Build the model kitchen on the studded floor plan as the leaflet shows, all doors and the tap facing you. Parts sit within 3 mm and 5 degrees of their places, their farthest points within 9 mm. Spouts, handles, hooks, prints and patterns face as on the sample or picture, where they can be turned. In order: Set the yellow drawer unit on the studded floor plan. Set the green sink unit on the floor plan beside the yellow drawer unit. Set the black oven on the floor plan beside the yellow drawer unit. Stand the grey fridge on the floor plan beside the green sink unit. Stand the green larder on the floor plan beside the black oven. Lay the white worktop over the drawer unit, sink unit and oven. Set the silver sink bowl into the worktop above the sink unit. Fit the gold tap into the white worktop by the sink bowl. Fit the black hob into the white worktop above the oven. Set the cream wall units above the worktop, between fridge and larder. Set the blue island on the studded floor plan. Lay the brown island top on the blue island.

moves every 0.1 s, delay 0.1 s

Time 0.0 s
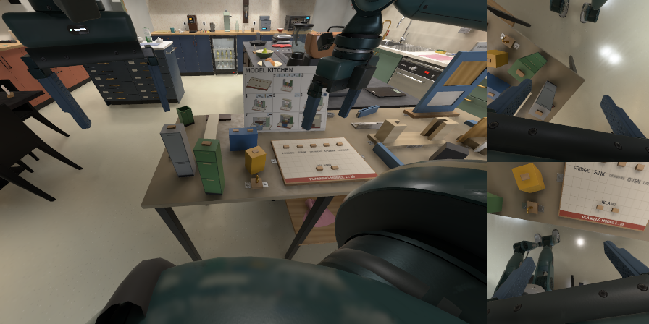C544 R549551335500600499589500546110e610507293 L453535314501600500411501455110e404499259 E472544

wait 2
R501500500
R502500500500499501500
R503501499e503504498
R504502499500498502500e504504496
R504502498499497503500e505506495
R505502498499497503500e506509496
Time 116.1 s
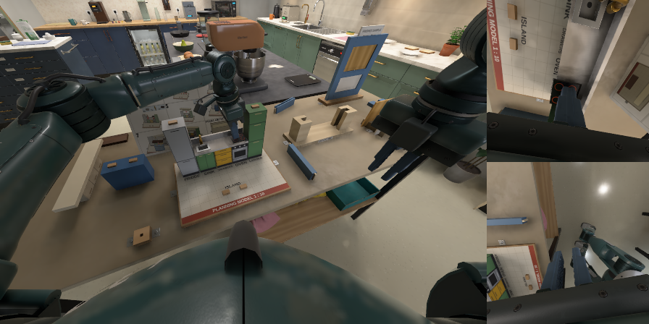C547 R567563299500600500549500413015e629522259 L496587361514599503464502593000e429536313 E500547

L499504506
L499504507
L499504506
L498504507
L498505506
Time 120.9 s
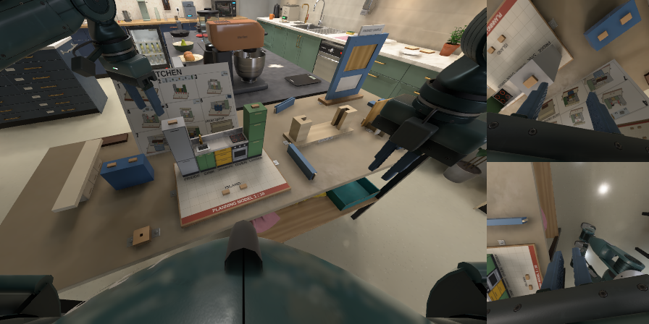C547 R567563299500600500549500413015e629522259 L432559352504600507410501543071e387524289 E500547

L441509487498479501500
L440509487498480501500
L441509487498480501500
L440509488497479501500
L442509488498480500500
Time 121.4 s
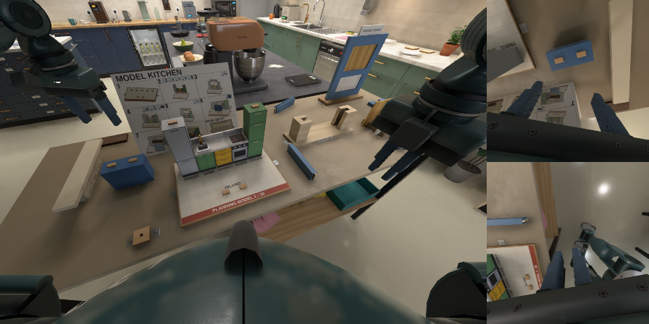C547 R567563299500600500549500413015e629522259 L400563346501600504400501506078e376529275 E500547

L442510487498480500500
L441510487498480500500
L447513488498482500500e493502485
L456516490498484500500
L472517494499490501500
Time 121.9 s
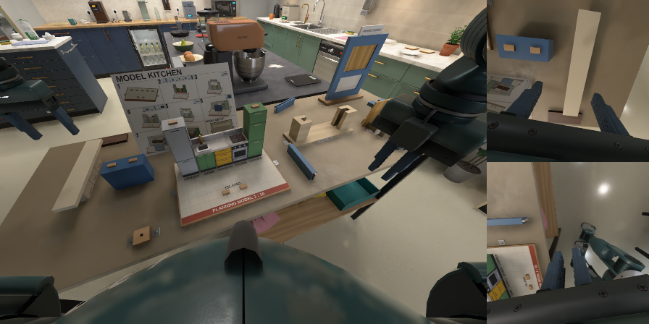C547 R567563299500600500549500413015e629522259 L372570340501600500404501472078e371531266 E500547

L489516498
L499510500
L501503500500500500500
L500500500
hold
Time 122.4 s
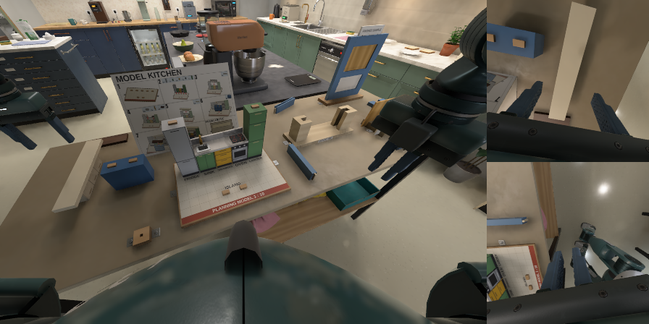C547 R567563299500600500549500413015e629522259 L369575339500600500405500469078e370533265 E500547

L500501501
L500508501
L500518501
L499535502
L499550504
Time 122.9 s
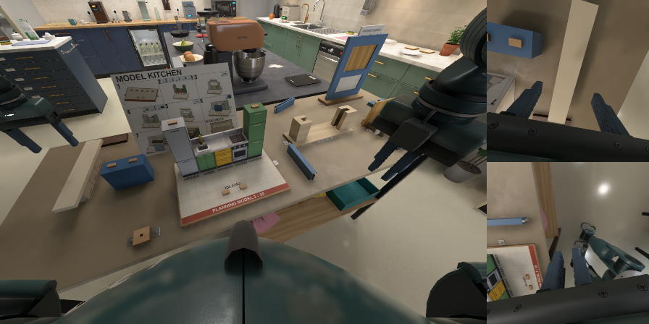C547 R567563299500600500549500413015e629522259 L368583340500600500405500469078e370535265 E500547

L499557503
L499554502
L499540501
L500526501501501501500
L501512501
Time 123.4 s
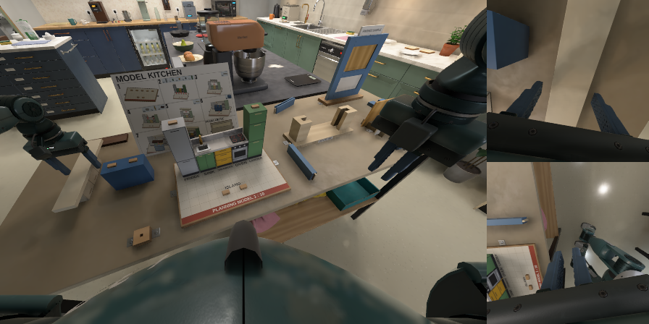C547 R567563299500600500549500413015e629522259 L368607341500600500405500469078e371541266 E500547

L500503500500500500500
L500499500
hold
L500500500500500500460
L500500500500500500460
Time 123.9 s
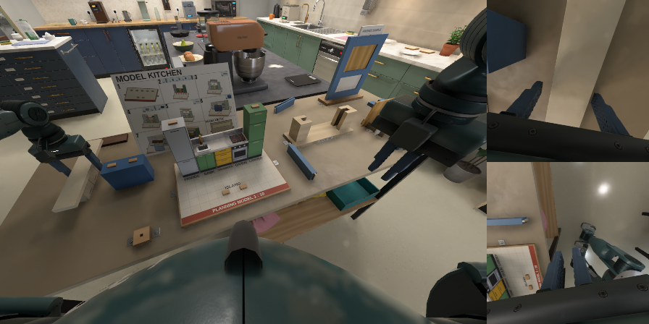C547 R567563299500600500549500413015e629522259 L368607341500600500405500469075e371541266 E500547

L500500500500500500460
L500500500500500500460
L500500500500500500460
L500500500500500500490
L500499500500500500490
L500493500500500500490
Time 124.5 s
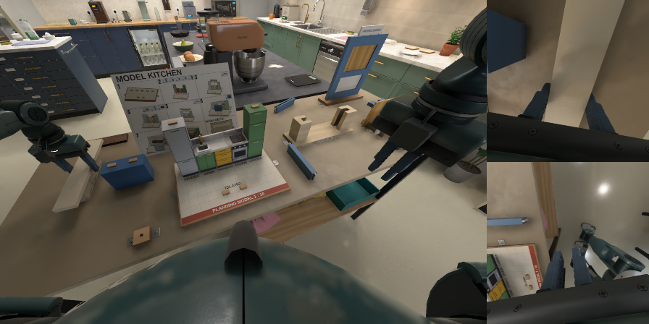C547 R567563299500600500549500413015e629522259 L368607341500600500405500469052e371541266 E500547

L500484500
Re500501500 L502468501500501500500e499489498
L506455501500502500500e500485500
L518448504500507500500
L530450507500511500500
